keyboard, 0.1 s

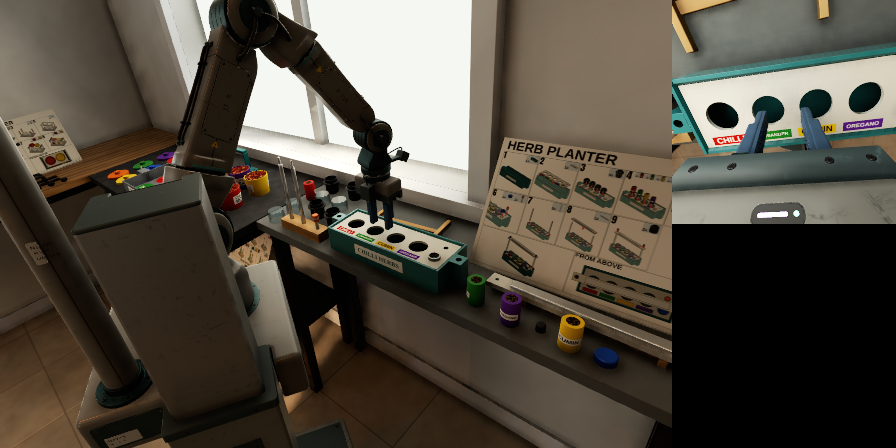R 39 523 893, 0 100 0, 67 0 -74, 40. Base. Camera 624, -7 50 86, 99 14 0

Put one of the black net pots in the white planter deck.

> a12 r8 w16 e3 z2
